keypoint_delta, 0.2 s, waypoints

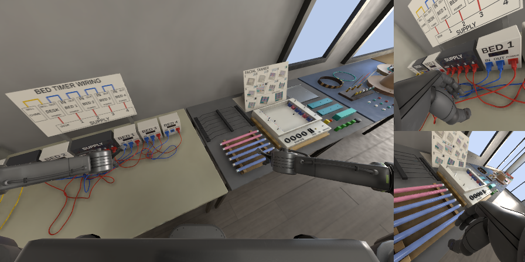R 330 570 290, -10 99 10, 71 0 71, 27, tips 12 20 104, 17 59 105, 4 59 105, -11 59 103, -23 61 92. L -389 571 272, 7 99 12, 90 -1 -44, 27, tips 13 -19 104, 18 -59 105, 3 -59 105, -10 -60 102, -23 -61 92. Base. Head 0 50. Camera 703, 0 77 64, 100 0 0

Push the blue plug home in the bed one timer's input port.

R500500500497500496503500502t500499500i500500500m500500500r500500500l500500500 L498510549496501522477500486t500500500i500499499r500501500 B500500500 E500500
